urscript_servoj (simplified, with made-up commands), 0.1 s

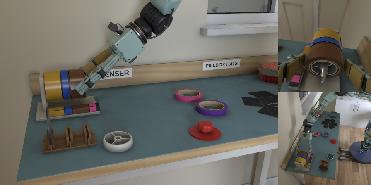R joints -20 70 73 79 50 48, 915 598 86, 0 80 -60, 100 0 0, 116. Torso joints 225. Camera 52 663 350, 90 -28 -34, -30 -95 0
servoj([-0.3543, 1.2139, 1.2812, 1.3859, 0.8674, 0.8360])
rq_move(87)
set_torso([0.225])

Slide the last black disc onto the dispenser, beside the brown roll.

servoj([-0.3447, 1.1767, 1.3100, 1.3708, 0.8744, 0.8463])
